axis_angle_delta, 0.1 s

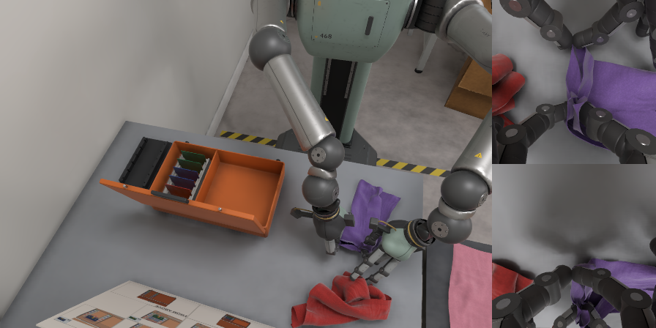R 691 88 37, 8 28 -96, -100 2 -7, 0, tips 0 -11 143, 23 77 145, 0 5 143, -23 87 142. L 690 163 38, 5 -51 -86, -100 4 -7, 0, tips 0 10 143, 23 -87 141, 0 -6 144, -23 -77 145. Base. Camera 1040 26 896, -51 -23 -83, -29 95 -9

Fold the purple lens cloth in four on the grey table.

right position: 0.7 0.1 0.0; rotation: -0.30 -0.75 -0.59 0.8; thumb: 0.0 1.6 -0.8; index: 0.0 0.0 0.0; middle: 0.0 -2.0 -1.2; ring: 0.0 0.2 -0.2
left position: 0.7 -0.1 0.0; rotation: 0.38 -0.80 0.46 1.0; thumb: 0.0 -1.7 -0.9; index: 0.0 -0.2 -0.1; middle: 0.0 2.4 -1.4; ring: 0.0 0.0 0.0
base: 0.0 0.0 0.0
